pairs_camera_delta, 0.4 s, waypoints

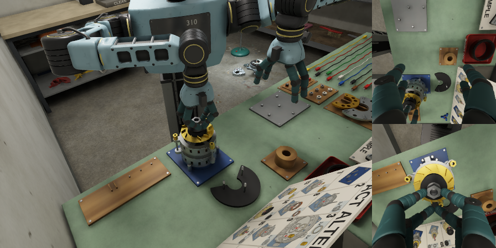R 36 -3 679, 9 75 65, 94 -27 19, 23, tips 18 -19 130, 19 19 130, -19 8 127, -19 -7 126. L 257 -105 659, 9 75 65, 58 49 -65, 109, tips 19 63 132, 19 -62 132, -19 -63 131, -19 62 131. Base. Camera 611, -9 -76 -65

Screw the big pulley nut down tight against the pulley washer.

R: position x=+8 y=-5 z=+4 rotation rx=-2.9 ry=-24.2 rz=-20.9 grip=+19 thumb thumb_x=+0 thumb_y=-10 thumb_z=+1 index index_x=+0 index_y=+9 index_z=+1 middle middle_x=+0 middle_y=+19 middle_z=+4 ring ring_x=+0 ring_y=-21 ring_z=+5 | L: position x=+0 y=+0 z=+0 grip=-1 index index_x=+0 index_y=+0 index_z=+0 middle middle_x=+0 middle_y=-1 middle_z=+0 ring ring_x=+0 ring_y=+1 ring_z=+0 | base forward=+0 left=+0 turn_left=+0.0
